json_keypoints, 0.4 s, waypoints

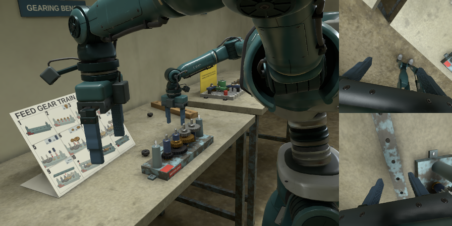R 474 -323 77, 0 0 -100, -98 20 0, 60. L 370 380 290, 0 0 -100, 19 -98 0, 110. Base. Camera 97 792 492, 32 -90 -30, -94 -32 -6
{"right": {"points": [474.6, -322.3, 197.4, 513.6, -330.6, 77.3, 434.9, -314.4, 77.5]}, "left": {"points": [370.0, 379.9, 410.3, 382.6, 316.5, 290.2, 357.3, 444.0, 290.5]}, "base": [0.0, 0.0, 0.000]}

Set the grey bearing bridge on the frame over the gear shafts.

{"right": {"points": [472.7, -322.2, 134.0, 512.3, -330.5, 14.1, 433.5, -314.6, 13.9]}, "left": {"points": [369.8, 380.0, 410.4, 382.3, 316.6, 290.3, 357.0, 444.1, 290.6]}, "base": [0.0, -0.1, 0.000]}
